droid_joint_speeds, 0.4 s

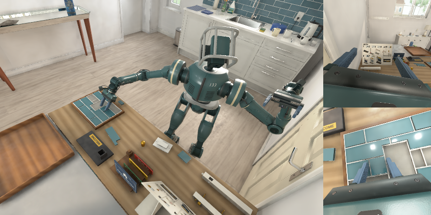R joints -15 59 32 98 -123 70 6, 430 -598 41, 58 -16 -80, -27 -96 0, 52. L joints 20 66 59 129 -85 84 5, 323 380 455, 95 -32 -7, -32 -93 -18, 110. Torso joints 265. Base. Camera 1057 99 936, -66 -26 -70, -45 89 9

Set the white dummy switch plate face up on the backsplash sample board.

[0.00, 0.01, -0.04, 0.29, -0.05, 0.13, 0.23, 0.25, 0.00, 0.00, 0.00, 0.00, 0.00, 0.00, 0.00, 0.00, 0.000, 0.000, 0.000, 0.000]
